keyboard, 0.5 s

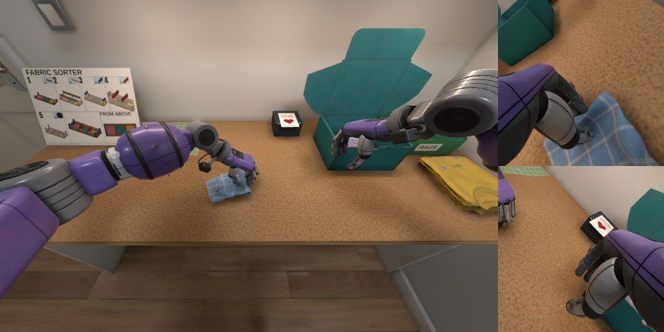R 250 300 318, -1 100 1, -34 -2 94, 36, tips 15 22 124, 21 73 125, 4 72 125, -13 73 122. L -21 448 357, -2 100 0, -98 -2 -19, 22, tips 16 -30 124, 21 -66 125, 4 -69 125, -13 -65 122. Base. Head 0 46. Camera 463, 0 72 70, 100 0 0

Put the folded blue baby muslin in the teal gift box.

R> x1 L> a4 s1 x19 thumb 1 -9 -2 index 0 5 -2 middle 0 4 0 ring 0 1 0
